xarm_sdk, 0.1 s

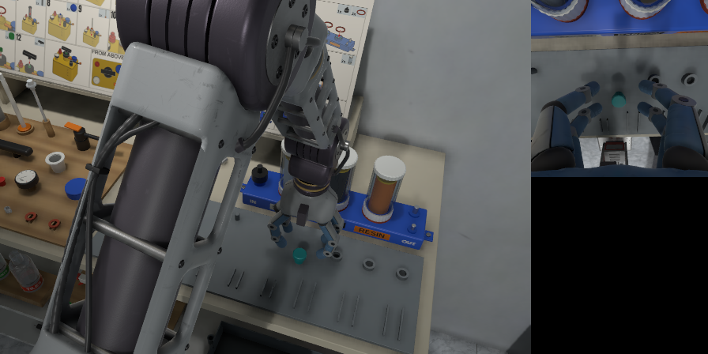R 802 -79 53, 0 0 -100, 0 -100 0, 54, tips 18 -35 146, 18 35 146, -18 36 146, -18 -35 146. Camera 287 -162 748, 66 21 -72, 32 -95 2
arm.set_servo_cartesian([802.3, -79.3, 53.3, 179.8, -0.2, -0.2])
arm.set_gripper_position(365)
arm.move_thumb(18.1, -35.0, 146.0)
arm.move_index(18.4, 35.2, 146.4)
arm.move_middle(-18.4, 35.5, 146.4)
arm.move_ring(-18.4, -35.3, 146.2)

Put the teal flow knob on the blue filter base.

arm.set_servo_cartesian([802.7, -78.8, 42.1, 179.8, -0.2, -0.3])
arm.set_gripper_position(306)
arm.move_thumb(18.1, -30.9, 146.0)
arm.move_index(18.4, 31.0, 146.4)
arm.move_middle(-18.4, 31.3, 146.4)
arm.move_ring(-18.4, -31.0, 146.1)
